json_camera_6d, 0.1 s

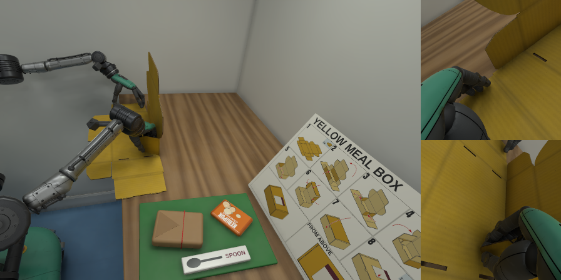R -235 31 824, 5 79 62, -6 -61 79, 0, tips 16 44 122, 21 57 124, 5 53 123, -12 54 122, -23 54 109. L -367 -156 1054, -5 93 37, -99 0 -13, 96, tips 16 9 122, 21 -106 124, 4 -106 125, -12 -107 121, -28 -104 102. Base. Camera 1350, 13 -81 -58
{"right": {"position": [-0.235, 0.031, 0.824], "rotation": [-0.997, 0.075, -0.021, -0.063, -0.613, 0.788], "gripper": 0.000, "thumb": [0.016, 0.044, 0.122], "index": [0.021, 0.057, 0.124], "middle": [0.005, 0.053, 0.123], "ring": [-0.012, 0.054, 0.122], "little": [-0.023, 0.054, 0.109]}, "left": {"position": [-0.367, -0.156, 1.054], "rotation": [0.117, 0.371, -0.921, -0.992, -0.003, -0.127], "gripper": 0.096, "thumb": [0.016, 0.009, 0.122], "index": [0.021, -0.106, 0.124], "middle": [0.004, -0.106, 0.125], "ring": [-0.012, -0.107, 0.121], "little": [-0.028, -0.104, 0.102]}, "base": [0.000, 0.000, 0.000]}

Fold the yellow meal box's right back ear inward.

{"right": {"position": [-0.237, 0.048, 0.835], "rotation": [-0.998, 0.053, -0.045, -0.068, -0.587, 0.806], "gripper": 0.000, "thumb": [0.019, 0.068, 0.108], "index": [0.020, 0.040, 0.118], "middle": [0.005, 0.049, 0.121], "ring": [-0.012, 0.054, 0.122], "little": [-0.027, 0.055, 0.109]}, "left": {"position": [-0.364, -0.156, 1.057], "rotation": [0.119, 0.367, -0.923, -0.992, -0.002, -0.129], "gripper": 0.096, "thumb": [0.016, 0.008, 0.124], "index": [0.021, -0.106, 0.124], "middle": [0.004, -0.106, 0.125], "ring": [-0.013, -0.107, 0.122], "little": [-0.028, -0.104, 0.102]}, "base": [0.000, 0.000, 0.000]}
